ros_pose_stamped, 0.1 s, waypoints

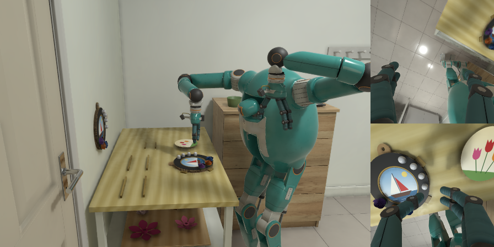R 366 -169 98, 1 0 -100, -59 -81 0, 31, tips 0 -25 146, 12 24 146, -12 23 147. L 307 322 314, -1 0 -100, 0 -100 0, 126, tips 0 75 145, 12 -74 147, -12 -74 147. Base. Camera 1096 1119 619, -44 -85 -28, -89 46 0
right_pose: {position: {x: 0.3657, y: -0.1691, z: 0.0976}, orientation: {x: -0.951, y: 0.310, z: -0.003, w: 0.001}}
right_gripper: {position: 0.0313}
right_thumb: {thumb_x: 0.0000, thumb_y: -0.0251, thumb_z: 0.1455}
right_index: {index_x: 0.0115, index_y: 0.0235, index_z: 0.1464}
right_middle: {middle_x: -0.0115, middle_y: 0.0231, middle_z: 0.1467}
left_pose: {position: {x: 0.3074, y: 0.3215, z: 0.3140}, orientation: {x: -1.000, y: -0.002, z: 0.005, w: 0.000}}
left_gripper: {position: 0.1261}
left_thumb: {thumb_x: 0.0000, thumb_y: 0.0751, thumb_z: 0.1454}
left_index: {index_x: 0.0115, index_y: -0.0741, index_z: 0.1465}
left_middle: {middle_x: -0.0115, middle_y: -0.0741, middle_z: 0.1465}
base: {forward: 0.0000, left: 0.0000, turn_left: 0.000}

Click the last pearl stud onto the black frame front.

right_pose: {position: {x: 0.3472, y: -0.2137, z: 0.1286}, orientation: {x: -0.951, y: 0.310, z: -0.002, w: 0.000}}
right_gripper: {position: 0.0319}
right_thumb: {thumb_x: 0.0000, thumb_y: -0.0249, thumb_z: 0.1457}
right_index: {index_x: 0.0115, index_y: 0.0239, index_z: 0.1472}
right_middle: {middle_x: -0.0115, middle_y: 0.0235, middle_z: 0.1468}
left_pose: {position: {x: 0.3073, y: 0.3212, z: 0.3139}, orientation: {x: -1.000, y: -0.001, z: 0.000, w: -0.003}}
base: {forward: 0.0000, left: -0.0003, turn_left: 0.000}
